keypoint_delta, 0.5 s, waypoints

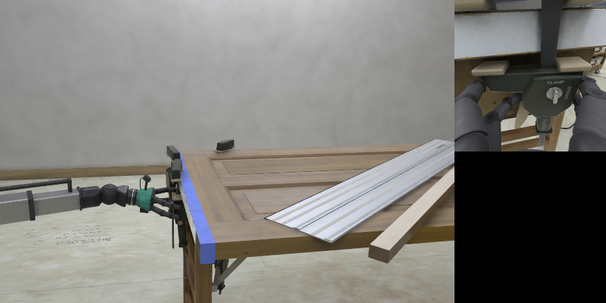R -160 578 1442, 99 13 7, 6 3 -100, 126, tips 18 -75 145, 18 80 143, -18 80 143, -18 -22 147. Camera 1254, 1 26 97, 100 -2 0

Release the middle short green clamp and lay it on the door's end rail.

R502499501499503494499493503t500515504i500466510m500481506r500520493
